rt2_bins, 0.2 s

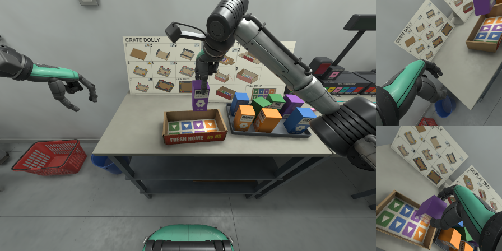R 562 -46 208, -1 0 -100, 100 9 -1, 55, tips 15 10 124, 24 80 125, 7 80 125, -10 43 56, -22 42 51. L 488 341 187, 0 0 -100, -90 44 0, 42, tips 15 -19 124, 24 -75 125, 7 -75 125, -10 -40 66, -21 -39 59. Base. Head 0 38. Camera 157 0 438, 68 0 -74, 0 -100 0

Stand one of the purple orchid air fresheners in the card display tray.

0 129 126 121 128 128 128 149 128 128 128 128 128 128 128 128 128 128 128 128 128 128 128 128 128 128 128 128 128 144 128 128 128 128 128 128 128 128 128 128 128 128 128 128 128 128 128 128 128 128
